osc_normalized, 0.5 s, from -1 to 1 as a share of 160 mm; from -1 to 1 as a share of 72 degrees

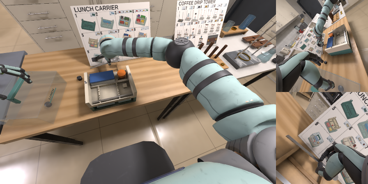R 679 -10 42, 0 0 -100, 100 6 0, 0, tips 14 29 91, 16 45 92, 5 37 54. L 450 283 212, 0 0 -100, -67 74 0, 61, tips 13 -3 104, 18 -76 105, 3 -76 106. Base. Camera 181 -21 508, 47 -19 -86, -28 -96 6

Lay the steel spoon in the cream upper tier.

[-0.063, -0.002, 0.370, -0.001, -0.015, -0.003, 0.99, 0.000, 0.000, 0.000, 0.000, 0.000, 0.000, 0.000, 0.000, 0.000, 0.000, 0.000, 0.000, 0.000, 0.000, 0.000, -0.50, 0.000, 0.000, 0.000, 0.000, 0.000, 0.000, 0.000, 0.000, 0.000, 0.000, 0.000, 0.000]
